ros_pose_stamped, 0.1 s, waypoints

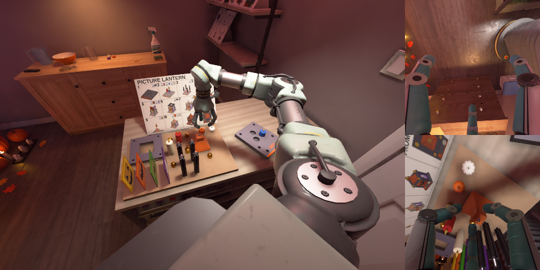R 492 -400 141, 0 0 -100, -92 40 0, 45, tips 0 -30 146, 26 16 146, -27 15 147. L 308 502 237, 0 0 -100, 0 -100 0, 142, tips 0 82 147, 71 -41 147, -71 -41 147. Base. Head -40 46. Camera 86 -52 609, 53 -45 -72, -65 -76 0
right_pose: {position: {x: 0.4924, y: -0.3997, z: 0.1412}, orientation: {x: -0.549, y: 0.836, z: -0.001, w: 0.000}}
right_gripper: {position: 0.0454}
right_thumb: {thumb_x: 0.0000, thumb_y: -0.0305, thumb_z: 0.1464}
right_index: {index_x: 0.0263, index_y: 0.0157, index_z: 0.1465}
right_middle: {middle_x: -0.0268, middle_y: 0.0154, middle_z: 0.1466}
left_pose: {position: {x: 0.3082, y: 0.5020, z: 0.2366}, orientation: {x: 1.000, y: 0.000, z: -0.001, w: 0.000}}
left_gripper: {position: 0.1421}
left_thumb: {thumb_x: 0.0000, thumb_y: 0.0820, thumb_z: 0.1466}
left_index: {index_x: 0.0711, index_y: -0.0410, index_z: 0.1465}
left_middle: {middle_x: -0.0711, middle_y: -0.0410, middle_z: 0.1465}
base: {forward: 0.0000, left: 0.0000, turn_left: 0.000}
head: {pan: -0.701, tilt: 0.800}

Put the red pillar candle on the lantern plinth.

right_pose: {position: {x: 0.5481, y: -0.3180, z: 0.1499}, orientation: {x: -0.556, y: 0.831, z: 0.002, w: 0.000}}
right_gripper: {position: 0.0457}
right_thumb: {thumb_x: 0.0000, thumb_y: -0.0306, thumb_z: 0.1464}
right_index: {index_x: 0.0274, index_y: 0.0160, index_z: 0.1464}
right_middle: {middle_x: -0.0269, middle_y: 0.0154, middle_z: 0.1466}
left_pose: {position: {x: 0.3080, y: 0.5014, z: 0.2369}, orientation: {x: 1.000, y: 0.000, z: -0.001, w: 0.000}}
base: {forward: 0.0000, left: -0.0003, turn_left: 0.000}
head: {pan: -0.687, tilt: 0.800}
